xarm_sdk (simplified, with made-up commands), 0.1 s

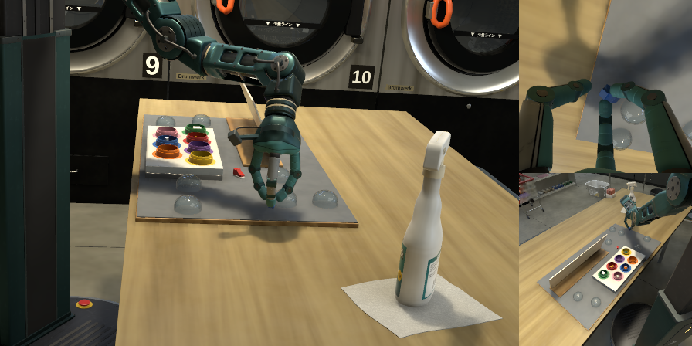R 620 -100 56, 0 0 -100, -36 93 0, 24, tips 0 -30 152, 14 8 152, -13 7 153. Base. Camera 1205 -1396 560, -41 86 -31, 89 45 8
arm.set_servo_cartesian([619.7, -99.7, 56.4, -179.9, 0.0, -159.1])
arm.set_gripper_position(139)
arm.move_thumb(0.0, -29.9, 152.1)
arm.move_index(14.0, 8.1, 152.4)
arm.move_middle(-13.0, 7.5, 152.9)
base.move(0.0, 0.0, 0.0)

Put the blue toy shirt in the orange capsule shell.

arm.set_servo_cartesian([619.3, -99.8, 56.2, -180.0, -0.1, -159.1])
arm.set_gripper_position(132)
arm.move_thumb(0.0, -30.1, 152.1)
arm.move_index(13.5, 7.4, 152.1)
arm.move_middle(-11.5, 6.8, 152.0)
